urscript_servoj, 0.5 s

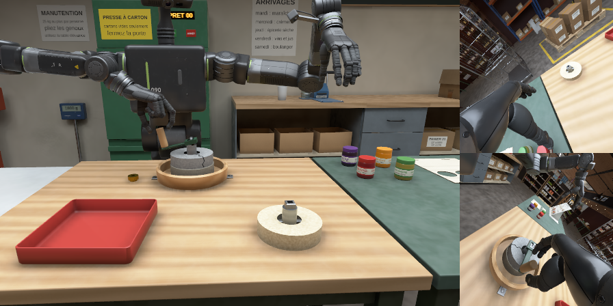R joints 100 46 -99 127 97 -35 -9, 334 -6 164, 4 21 -98, 7 97 22, 44, tips 15 17 125, 24 76 125, 6 76 125, -10 40 66, -21 39 59. L joints 62 74 -21 99 75 -94 15, 451 463 298, 0 0 -100, -100 0 0, 96, tips 15 12 123, 21 -106 124, 4 -106 125, -13 -107 122, -28 -104 102. Torso joints 279. Camera 1224 105 326, -96 11 -27, 11 99 0
servoj([1.7446, 0.8040, -1.7286, 2.2178, 1.6931, -0.6031, -0.1584]) # right
rq_move(139) # right
set_thumb([0.015, 0.017, 0.125]) # right
set_index([0.024, 0.076, 0.125]) # right
set_middle([0.006, 0.076, 0.125]) # right
set_ring([-0.010, 0.040, 0.066]) # right
set_little([-0.021, 0.039, 0.059]) # right
servoj([1.0818, 1.2875, -0.3714, 1.7358, 1.3152, -1.6394, 0.2611]) # left
rq_move(0) # left
set_thumb([0.015, 0.012, 0.123]) # left
set_index([0.021, -0.106, 0.124]) # left
set_middle([0.004, -0.106, 0.125]) # left
set_ring([-0.013, -0.107, 0.122]) # left
set_little([-0.028, -0.104, 0.102]) # left
set_torso([0.279])

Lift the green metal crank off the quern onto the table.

servoj([1.7107, 0.7887, -1.7515, 2.2102, 1.6313, -0.5750, -0.1406]) # right
rq_move(146) # right
set_thumb([0.015, 0.020, 0.125]) # right
set_index([0.024, 0.074, 0.125]) # right
set_middle([0.006, 0.073, 0.125]) # right
set_ring([-0.010, 0.040, 0.065]) # right
set_little([-0.021, 0.039, 0.060]) # right
